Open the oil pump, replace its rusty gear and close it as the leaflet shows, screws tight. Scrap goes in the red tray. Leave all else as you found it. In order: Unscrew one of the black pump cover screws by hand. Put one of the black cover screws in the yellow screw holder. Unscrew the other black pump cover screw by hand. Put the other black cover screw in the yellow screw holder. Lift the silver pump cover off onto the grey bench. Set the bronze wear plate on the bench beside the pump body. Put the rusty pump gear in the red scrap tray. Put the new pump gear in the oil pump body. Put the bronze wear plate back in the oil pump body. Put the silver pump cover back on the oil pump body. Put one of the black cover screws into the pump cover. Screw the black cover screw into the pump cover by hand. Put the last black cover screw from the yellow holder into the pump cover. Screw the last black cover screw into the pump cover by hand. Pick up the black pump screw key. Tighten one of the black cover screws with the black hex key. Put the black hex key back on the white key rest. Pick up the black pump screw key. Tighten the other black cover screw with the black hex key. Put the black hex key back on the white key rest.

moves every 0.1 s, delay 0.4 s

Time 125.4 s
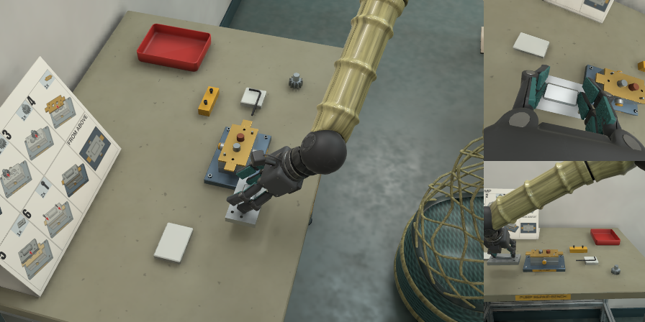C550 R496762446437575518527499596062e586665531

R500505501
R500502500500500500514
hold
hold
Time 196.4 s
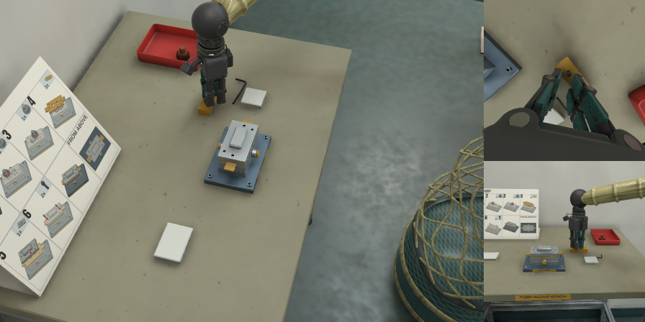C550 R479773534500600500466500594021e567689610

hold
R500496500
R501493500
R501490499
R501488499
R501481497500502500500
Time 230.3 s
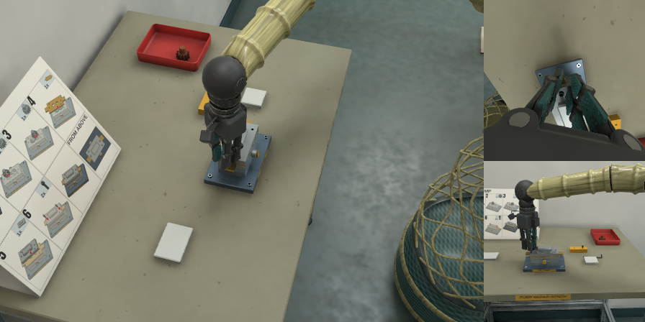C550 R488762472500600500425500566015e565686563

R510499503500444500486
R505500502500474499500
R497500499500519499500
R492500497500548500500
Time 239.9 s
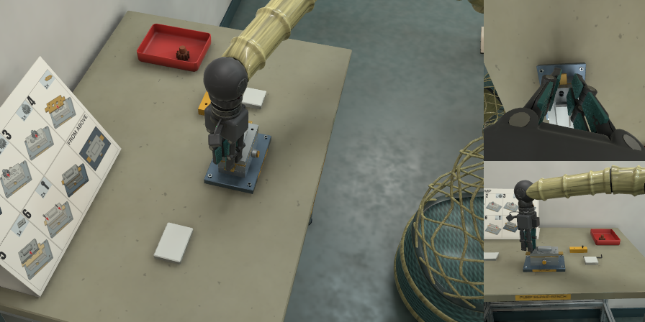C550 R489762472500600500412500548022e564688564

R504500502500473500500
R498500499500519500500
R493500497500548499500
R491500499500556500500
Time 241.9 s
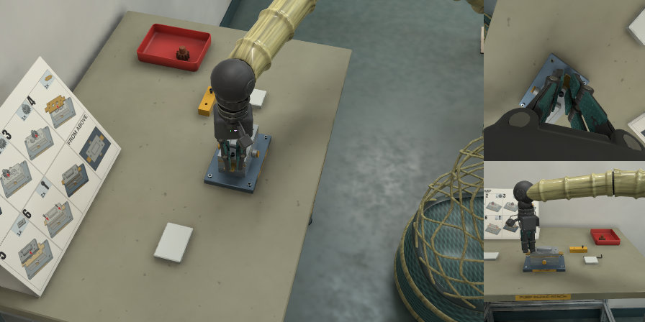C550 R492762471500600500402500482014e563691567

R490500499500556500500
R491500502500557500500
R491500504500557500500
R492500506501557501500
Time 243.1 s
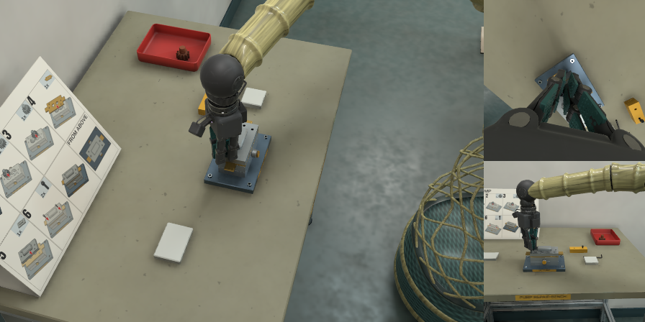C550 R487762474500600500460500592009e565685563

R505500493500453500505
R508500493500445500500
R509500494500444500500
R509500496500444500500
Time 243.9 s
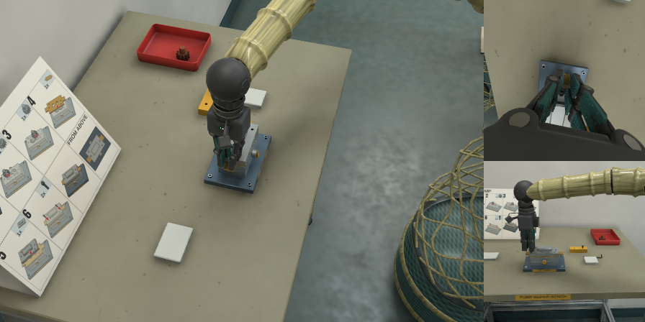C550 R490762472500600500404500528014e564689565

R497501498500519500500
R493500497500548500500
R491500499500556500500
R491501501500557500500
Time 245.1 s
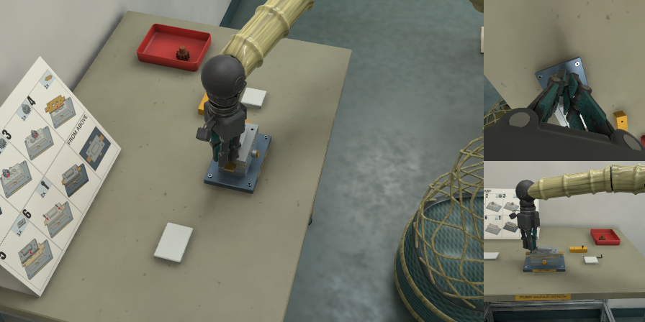C550 R487762474501600499446501584009e565686564

R500500500500500500510
R500500500500500500505
hold
hold
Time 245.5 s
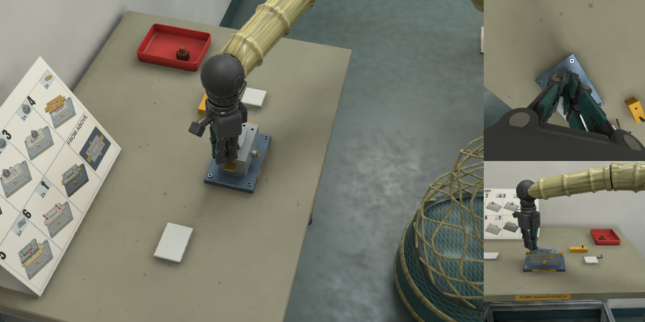C550 R487762474500600500460500592009e566684563

R500499500
R500495500
R499490503500498500500
R498484513500491500500
R496481527500483500508
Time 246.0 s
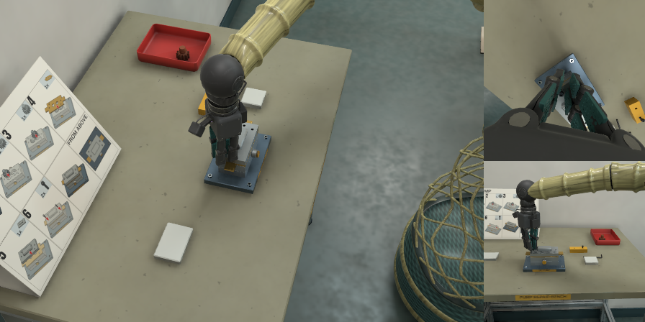C550 R487762474500600500460500592014e566685563

R493482543500473500500
R491486552500467499500
R490490555500464499500
R490494556501463500500
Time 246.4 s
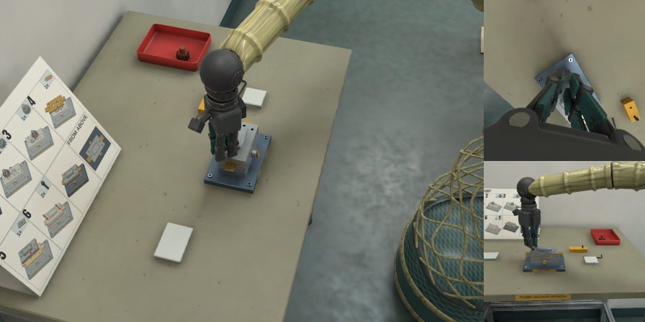C550 R486758476500600500455500589013e566683565

R491497556501463500500
R491500556500463499500
R490503555500463499500
R490508555501464500500
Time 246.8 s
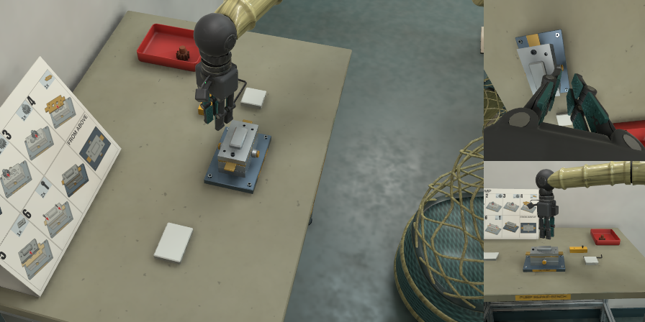C550 R483752497500600500420500560021e566682583

R491515553501465500500
R492521550500466499500
R493526542500472499500
R495526531501479500500
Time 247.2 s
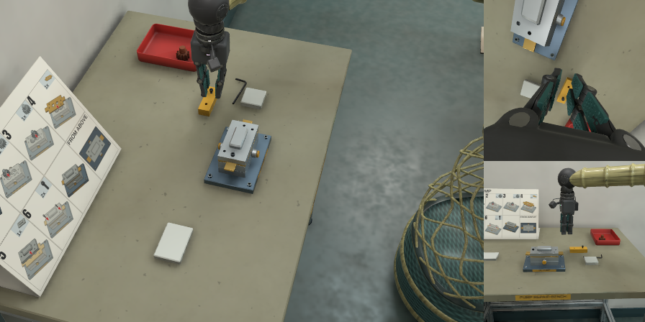C550 R478752522500600500400500508021e566686603

R498518515501489500500
R500511504
R500506499
R500504500
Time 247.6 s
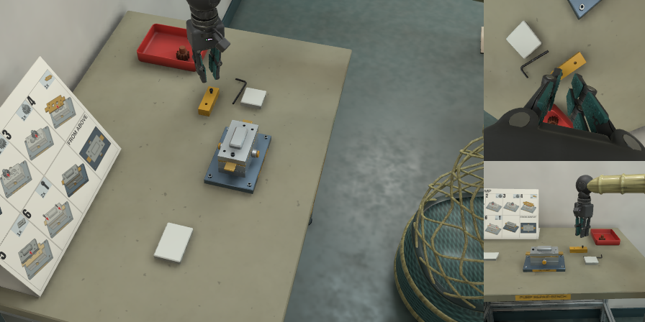C550 R475760544500600500408500460021e568694619

R500501500
hold
hold
hold
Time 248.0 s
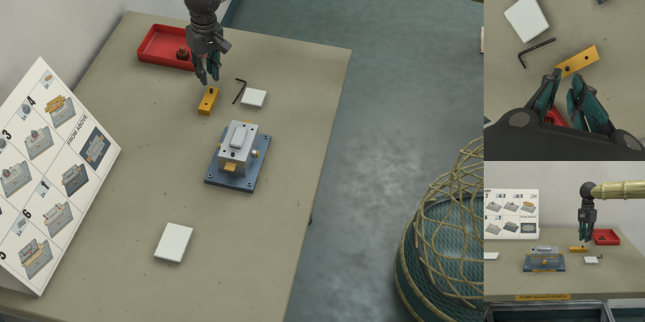C550 R474767548500600500413501451021e567697621

hold
R501505500500499501500
R501510499
R501512499499500500500e500502501
R500511499
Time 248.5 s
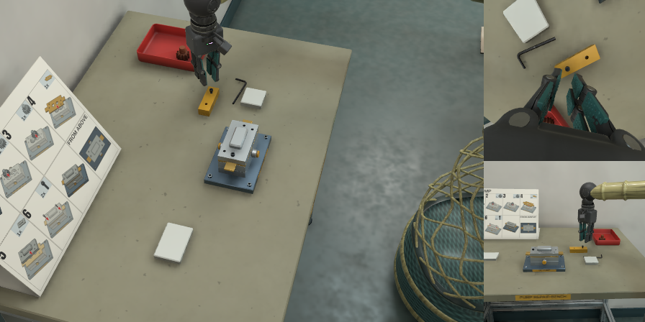C550 R474767548500600501413501451021e567697621

R500508500
R500506500
hold
R501502500
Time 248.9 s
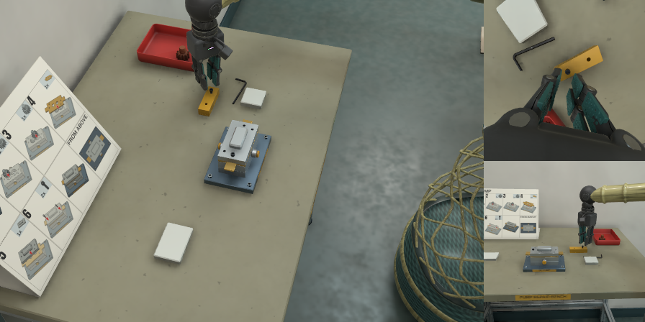C550 R474771548500600500413500451021e567698622

R501500500500500500479
R500500499
R500500499
hold
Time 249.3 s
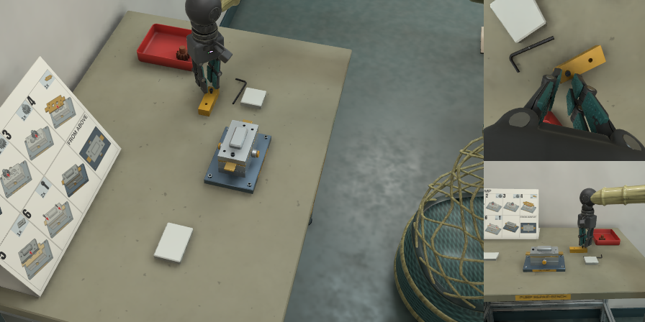C550 R474773548500600500413500451021e567699622

hold
hold
R500497500
R500493500
R500489499
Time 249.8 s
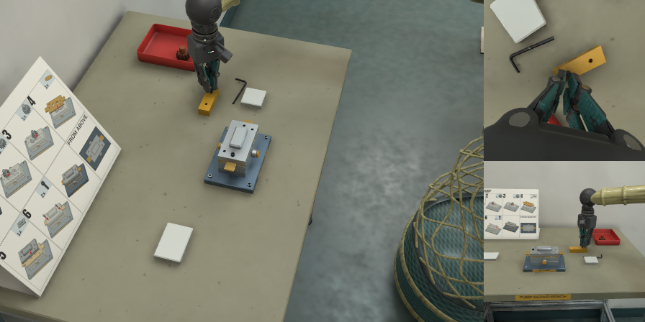C550 R474773547500600500413500451008e567699622

R501487499
R502483497
R503477494
R505468488
R509461482
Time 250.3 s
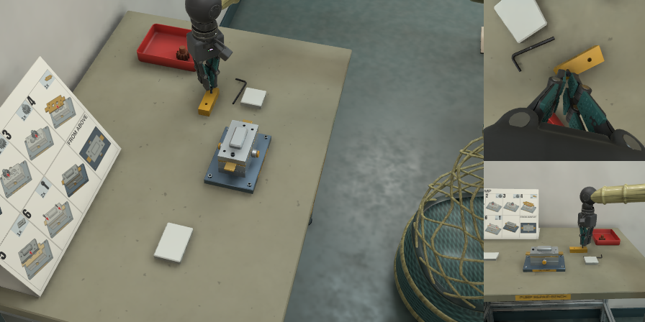C550 R474771548500600500413500451008e567698622

R514459473
R517463465
R520477457
R523491452
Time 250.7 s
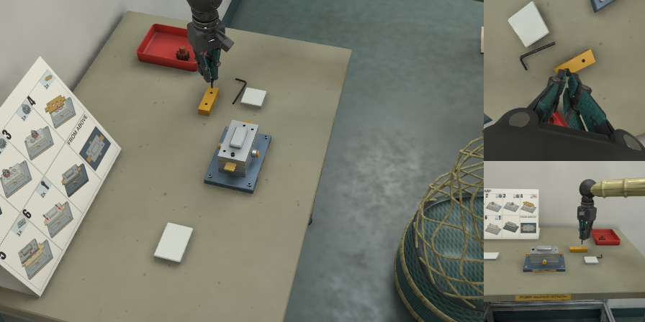C550 R475761545500600499413499451008e568693621

R525504452
R524510453
R520513459
R516513468
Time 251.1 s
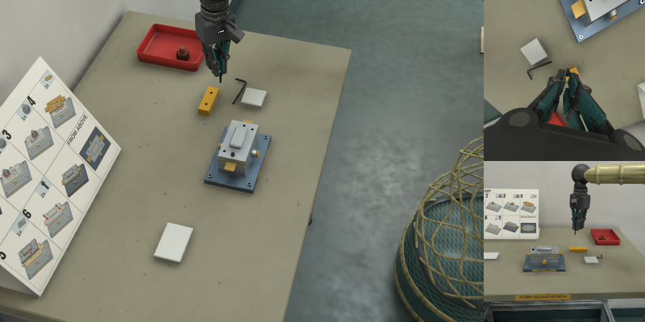C550 R482746530500600500413499451008e569685613

R509512482
R503509494
R501506500
R500504500
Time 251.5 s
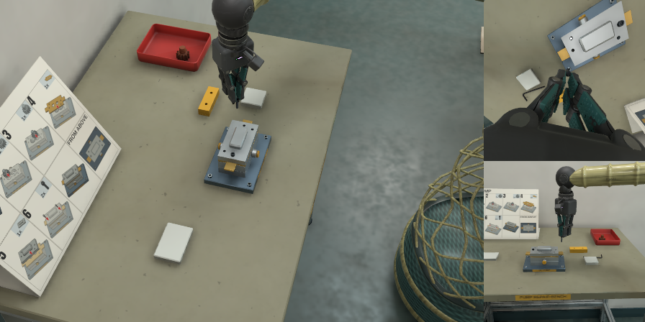C550 R492750511500600500413500451008e568684604

hold
hold
hold
R501500500
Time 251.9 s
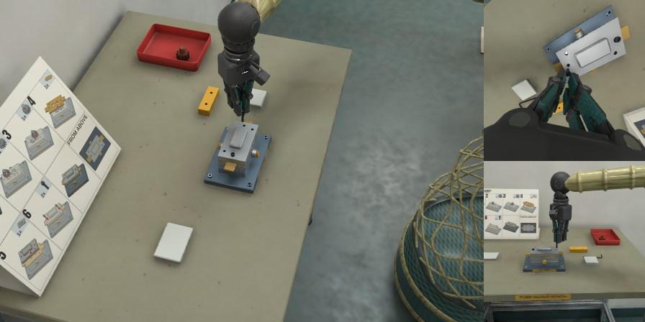C550 R495754506500600500413500451008e567685602

R502500498
R502501497
R502502497
R502503497
R502503498
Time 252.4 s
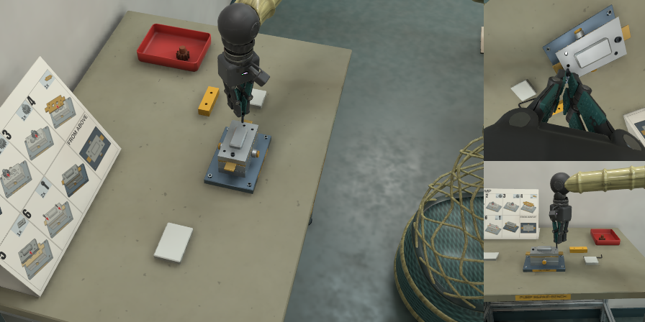C550 R495754506500600500413500451008e566685602

R501504499
R500505500
R500505500
R500504500
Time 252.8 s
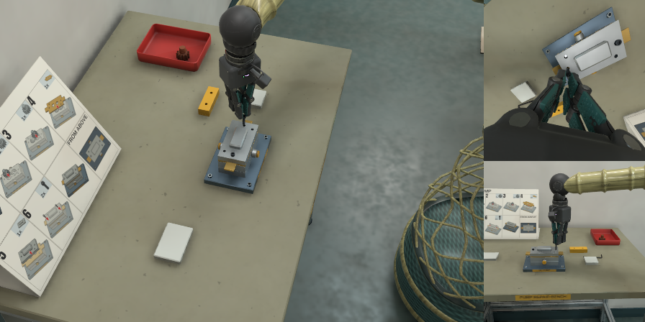C550 R496755505500600500413500451008e566685601

R500504500
R500505500
R500505500
R500504500
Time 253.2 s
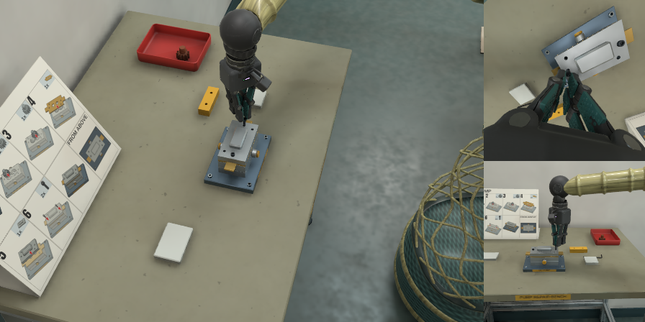C550 R496757505500600500413500451008e566686601

R500504499
hold
R500500500500500500500
hold
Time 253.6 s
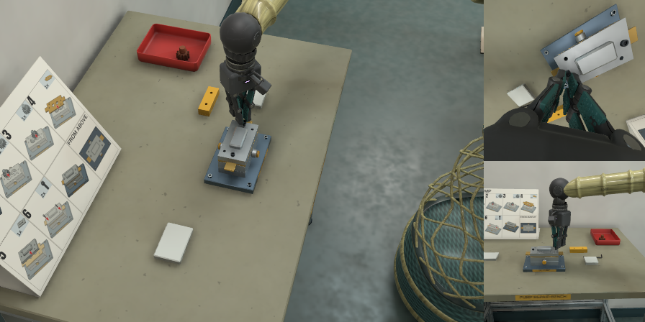C550 R496760505500600500413500451008e566687601

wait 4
R504500501500519500500
R507501502500538500500
R509501501501547500500
R510501500501550499500
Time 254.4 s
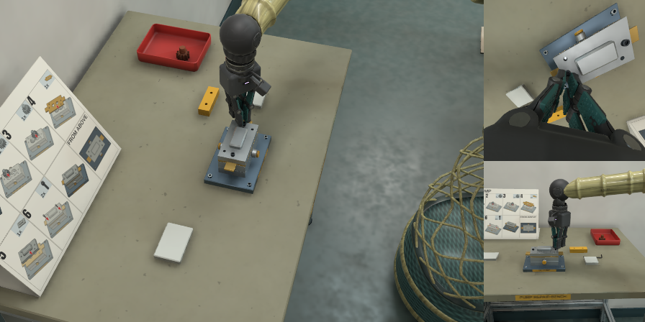C550 R496760505500600500413500451008e565688601

R510501498500551499500
R509501496500550500500
R508501495500551500500
R507501493500552499500e508479484
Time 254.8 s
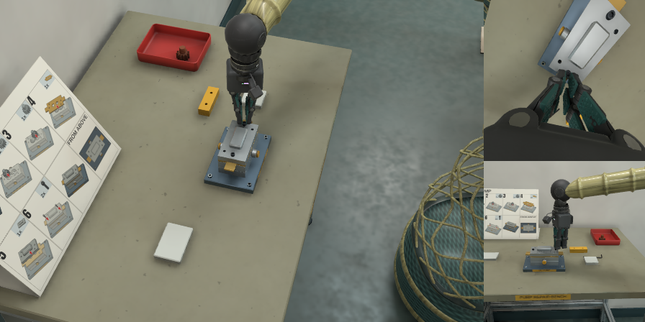C550 R498760505499600500400499505008e567683602

R505501494500540499514e507484486
R500501500500500500500e500500499
R496500505500463500500
R493499507500449499492
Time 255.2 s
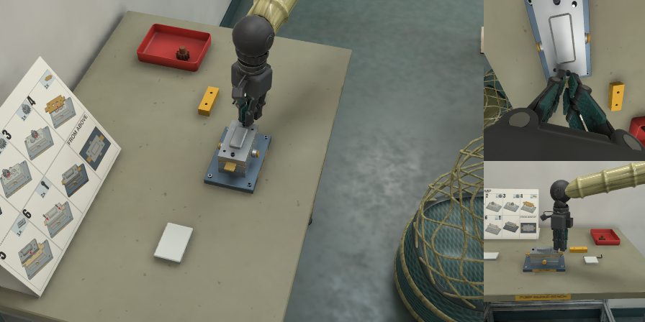C550 R502760504499600500432500573008e571675599

R492499505500449499500
R491500502500449500500
R491500501500449500500
R491500500500449500500
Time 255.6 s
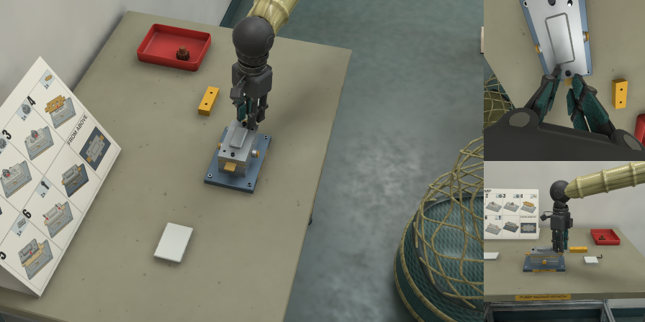C550 R502761504500600500423500564022e571674598

R491500498500449500500
R493500497500458500486
R500500499500496500500
R506500502500533501500
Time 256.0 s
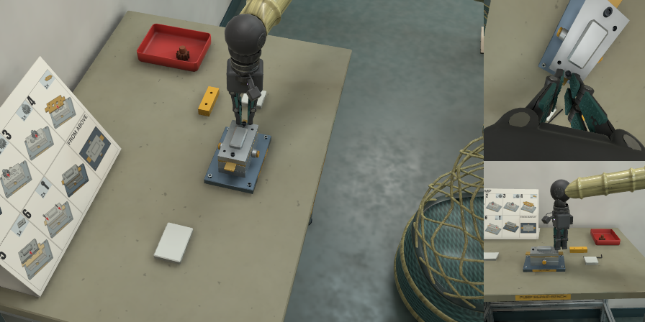C550 R498761505500600500400500492014e567683601

R510500502500549501500
R510500501500551500500e508479496
R510500499500552499500
R509500497500551499500
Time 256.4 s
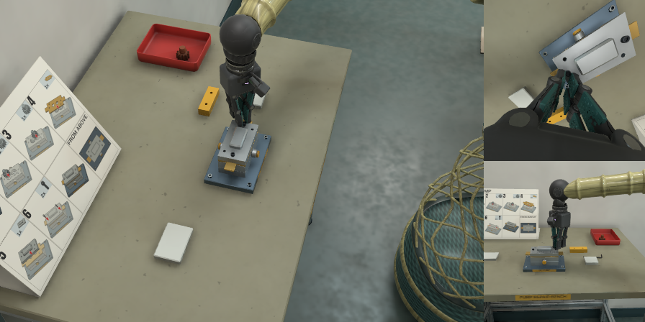C550 R496761505500600500407500463009e565688602

R508500495500551500500
R507500493500552500500
R506500493500546500513
R501500499500509499500
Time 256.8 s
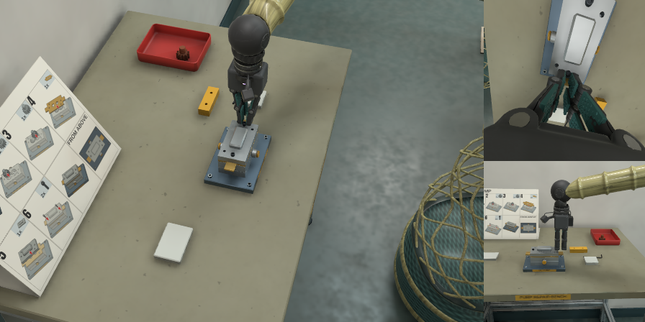C550 R500761505499600500408499538009e569680601

R497500505500469499505
R493500507500451500500
R492499505500448500500
R492499502500448500500e493517507
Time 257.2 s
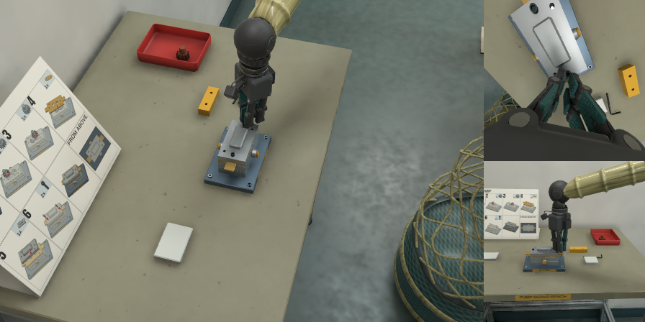C550 R503761502500600501451499587014e572672596

R491500502500448500500
R491500501500449500500
R491501498500449500500
R492500496500454500486
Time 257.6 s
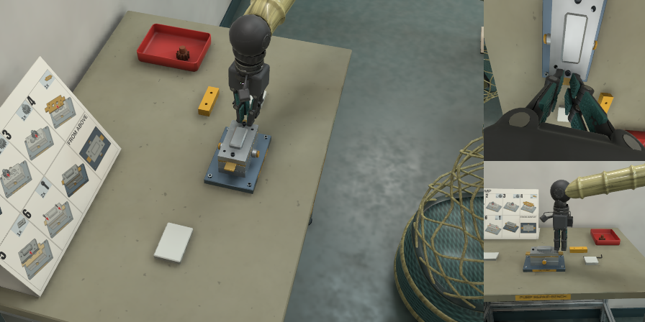C550 R500760505500600500406500534014e569679600

R498501498500487500500
R505500502500527500500
R509500503500547500500
R510500501501551500500
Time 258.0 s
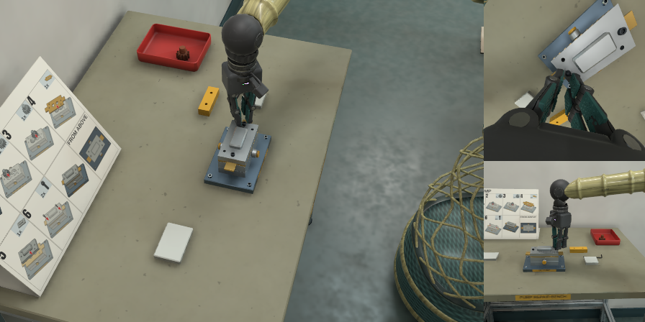C550 R496761505500600500409500459014e566687602

R510500499501552500500
R510500497500552500500e509478492
R509500496500552500500
R508500494500553499500
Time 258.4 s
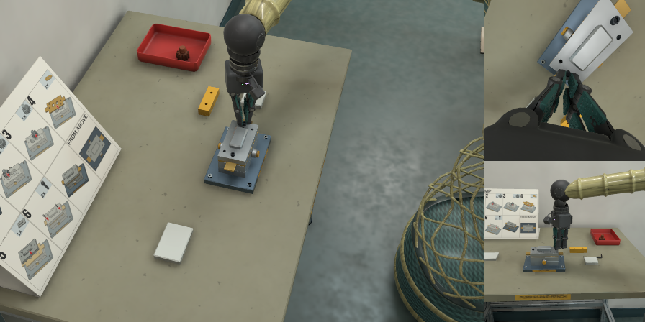C550 R498761505499600500400499495008e567685602

R507500493500552499500
R504500495500535500500
R502500498500514500500
hold
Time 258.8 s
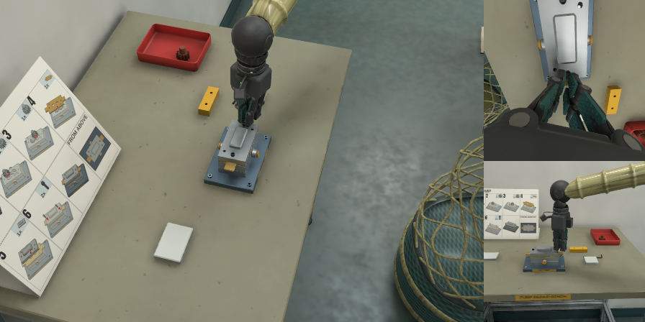C550 R502761504499600500426499567008e570676599

hold
R499500504500477500514
R496500507500455500506
R494500507500447499500
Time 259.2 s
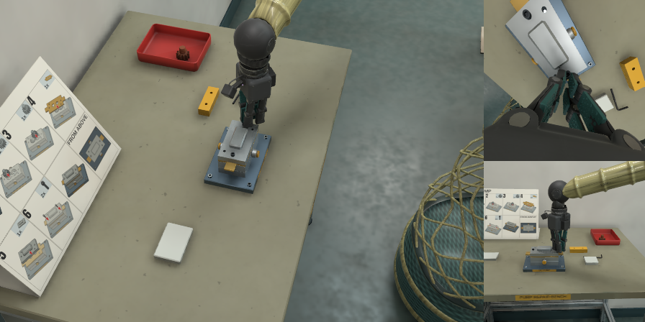C550 R503761502500600500460500592008e572671595

R492500505500448500500
R491500503500449500500
R491500502500449500500
R491500500501448500500
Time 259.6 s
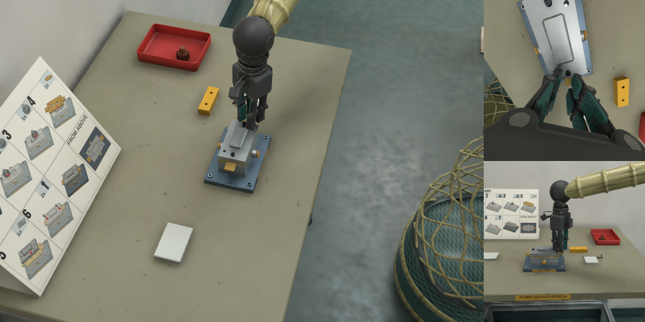C550 R502761504500600500426500567016e571675598

R491500498501448500500
R492500497500454500486
R498500499500488500500e499502499
R505500502500528500500
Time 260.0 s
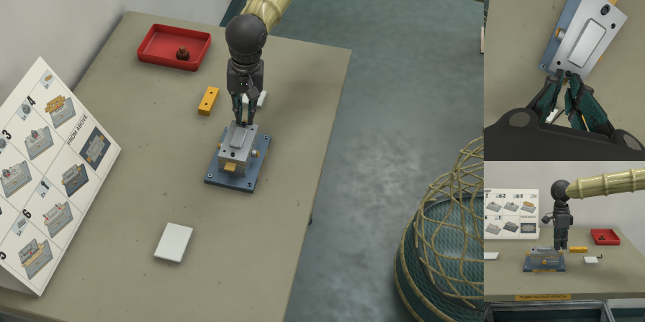C550 R498761505500600500400500496014e567684602

R509500502500547501500
R510500501500551500500
R510500499500552500500
R509500497500552500500e509479492
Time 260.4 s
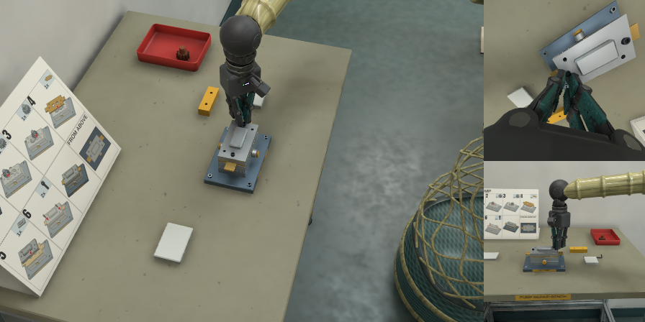C550 R496761505500600500408500460009e565689602

R509500496500551499500e509478489
R507500494500552499500
R506500493500550500513
R502500497500517500500
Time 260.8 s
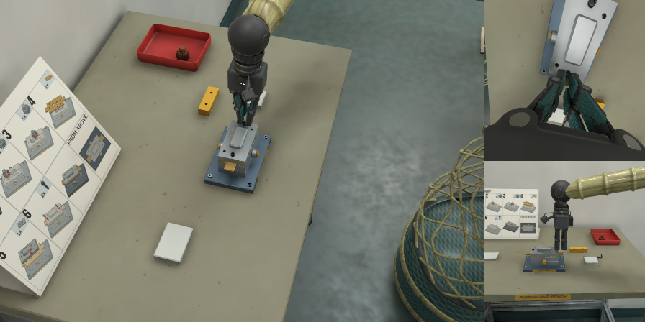C550 R500761505499600500406499535009e568682601

R498499504500474500505
R494500507500452499500
R492500506500448499500
R492500503500449500500
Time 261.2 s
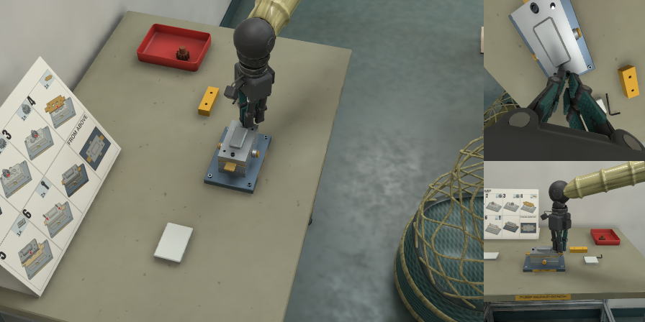C550 R503761502500600500452499587014e572673596

R491500502500449500500
R491500501500448500500
R491501498500449500500
R492500497500450500486
